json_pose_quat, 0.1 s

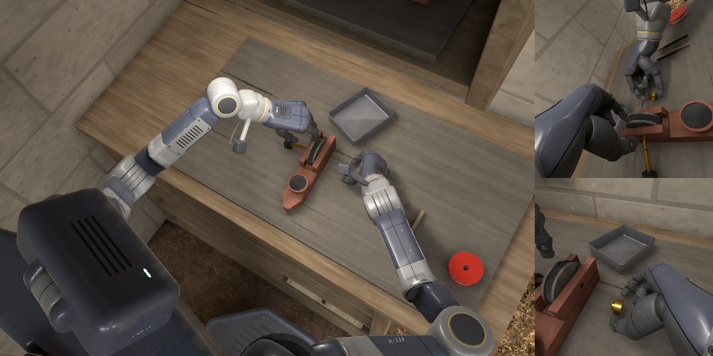R 581 -28 30, -4 58 -82, 100 7 0, 22, tips 15 21 124, 15 72 125, 6 44 74, -10 40 66, -21 39 60. L 561 87 116, 19 -14 -97, -47 86 -21, 18, tips 15 -24 124, 15 -70 125, 7 -44 74, -10 -40 66, -21 -39 59. Base. Camera 96 -312 1165, 28 35 -89, 56 -82 -14
{"right": {"position": [0.581, -0.028, 0.030], "rotation": [0.222, -0.650, -0.696, -0.208], "gripper": 0.022, "thumb": [0.015, 0.021, 0.124], "index": [0.015, 0.072, 0.125], "middle": [0.006, 0.044, 0.074], "ring": [-0.010, 0.040, 0.066], "little": [-0.021, 0.039, 0.060]}, "left": {"position": [0.561, 0.087, 0.116], "rotation": [0.073, -0.252, 0.961, -0.092], "gripper": 0.018, "thumb": [0.015, -0.024, 0.124], "index": [0.015, -0.070, 0.125], "middle": [0.007, -0.044, 0.074], "ring": [-0.010, -0.040, 0.066], "little": [-0.021, -0.039, 0.059]}, "base": [0.000, 0.000, 0.000]}

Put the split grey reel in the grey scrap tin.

{"right": {"gripper": 0.021}, "left": {"position": [0.560, 0.068, 0.118], "rotation": [0.141, -0.151, 0.977, -0.048], "little": [-0.021, -0.039, 0.060]}}
